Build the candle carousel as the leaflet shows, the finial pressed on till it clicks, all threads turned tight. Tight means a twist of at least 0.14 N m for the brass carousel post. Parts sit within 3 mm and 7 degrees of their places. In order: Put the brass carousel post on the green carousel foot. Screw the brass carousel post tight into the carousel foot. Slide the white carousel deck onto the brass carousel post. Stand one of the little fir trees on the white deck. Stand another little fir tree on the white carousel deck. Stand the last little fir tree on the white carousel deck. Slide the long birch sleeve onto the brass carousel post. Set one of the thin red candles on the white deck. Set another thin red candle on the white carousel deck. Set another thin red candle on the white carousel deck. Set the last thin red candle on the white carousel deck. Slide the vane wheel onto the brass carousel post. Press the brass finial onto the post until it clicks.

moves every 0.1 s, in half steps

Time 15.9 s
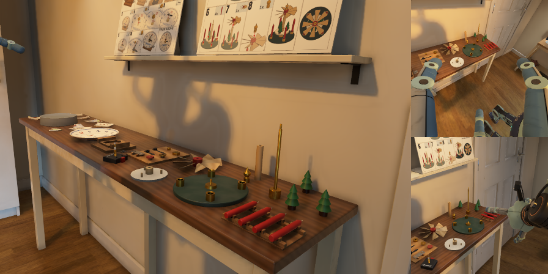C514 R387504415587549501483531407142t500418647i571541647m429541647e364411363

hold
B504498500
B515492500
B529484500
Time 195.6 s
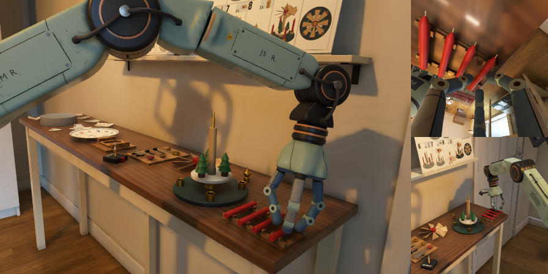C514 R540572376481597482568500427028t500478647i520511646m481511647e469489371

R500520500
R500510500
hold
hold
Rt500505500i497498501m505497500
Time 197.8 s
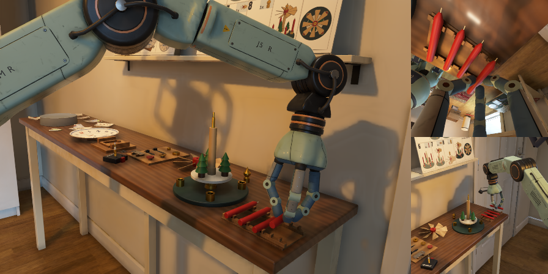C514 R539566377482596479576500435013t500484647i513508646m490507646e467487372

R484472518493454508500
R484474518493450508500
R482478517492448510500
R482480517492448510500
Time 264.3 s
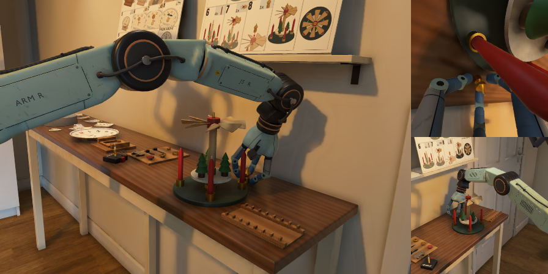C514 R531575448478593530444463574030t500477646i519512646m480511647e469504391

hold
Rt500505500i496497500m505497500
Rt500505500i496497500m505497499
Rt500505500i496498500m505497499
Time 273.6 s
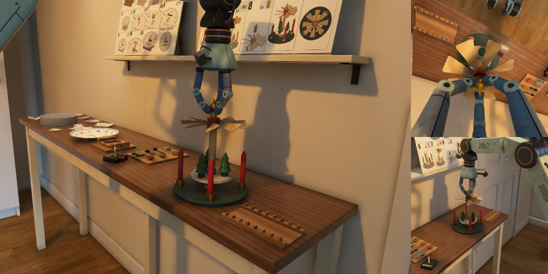C514 R505528431499600502441498581009t500487645i511507645m490506645e435461381

hold
Rt500511494i485491490m516491490
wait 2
Rt500506498i492496496m508496496
R501498498t500500501i500500501m500500501
Rt500498500i502501500m498501500
Rt500496499i503502499m497502499
R500500500t500492499i506504499m493504499
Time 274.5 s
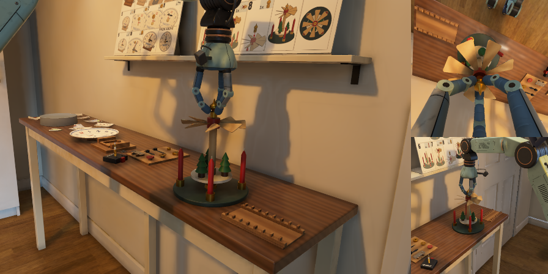C514 R505528431499600502441498581014t500485646i514508646m487507646e435461381

Rt500492500i508504500m492505500
Rt500495501i505503501
Rt500498501m497502501
R500500500502500501500
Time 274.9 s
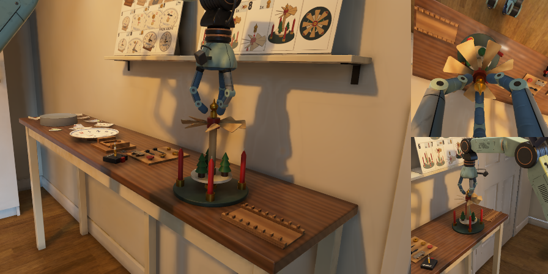C514 R505527431499600502441498581030t500477646i520512646m480512646e435461381

hold
hold
hold
R500486500t500487500i511506500m490506500
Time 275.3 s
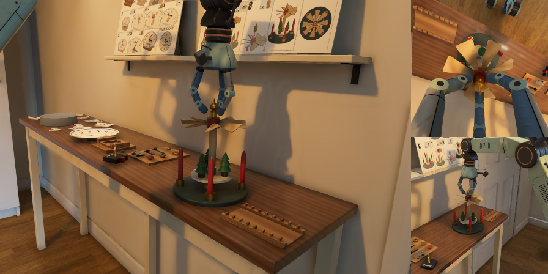C514 R505527431499600503441497581031t500477646i520512646m480512647e435461381

R499468497t500483500i514508500m486508500
R496448492
R491434482
R483428461
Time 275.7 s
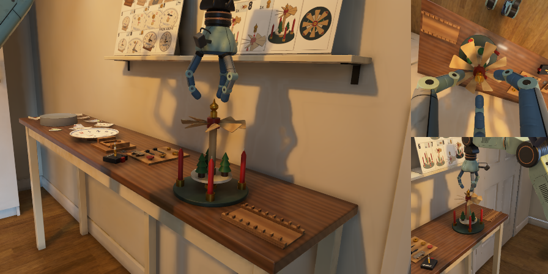C514 R504517429499600503441497581062t500461646i533519646m467519647e433460379

R477432442500498500500
R476450425
R479468415
R486480415497502501500
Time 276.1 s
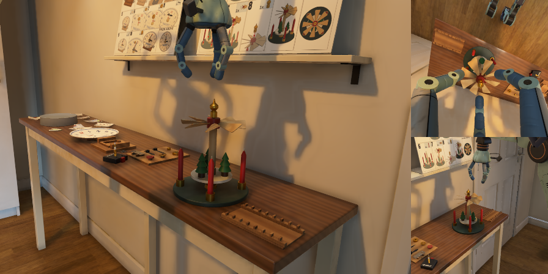C514 R499506413499600503441497580063t500460646i534520646m466520647e424453371

R489488423
R492492441
R494494460
R495496482
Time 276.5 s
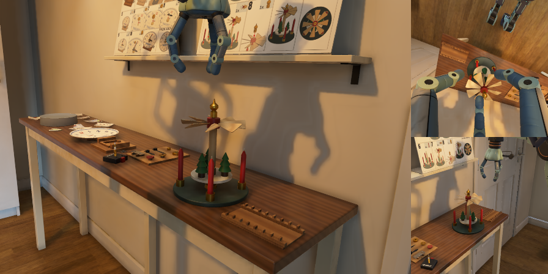C514 R497504400499600503441497581063t500460646i534520646m466520647e419450366

hold
R500500500500500500500
hold
hold
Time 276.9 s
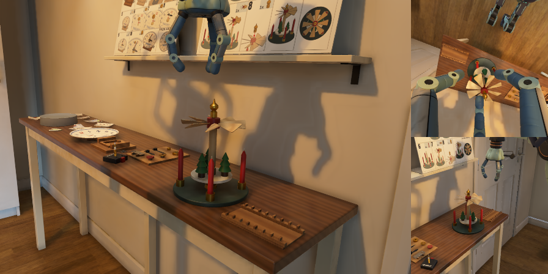C514 R497503399499600503441497581063t500460646i534520646m466520647e418450366

hold
hold
hold
hold
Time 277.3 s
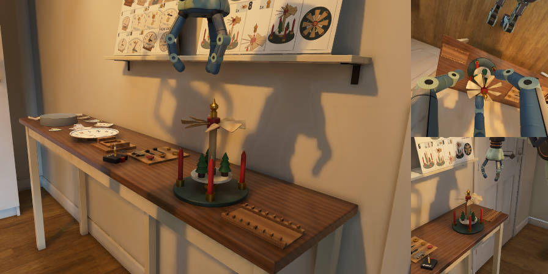C514 R497503399499600503441497581063t500460646i534520646m466520647e418450366

done
